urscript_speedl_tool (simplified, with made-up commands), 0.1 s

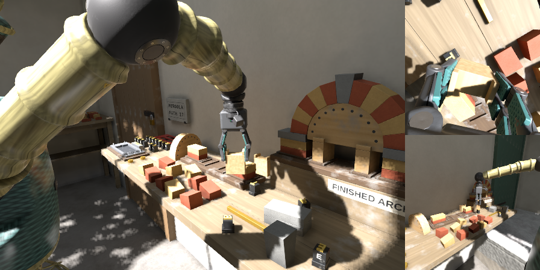R 90 259 789, 0 100 0, -97 0 23, 61. Camera 1246, -2 23 97, 100 7 0

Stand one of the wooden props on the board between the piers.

speedl(in_tool([-0.164, 0.045, -0.068, -0.01, 0.01, -0.76]), a=5)
rq_move(142)
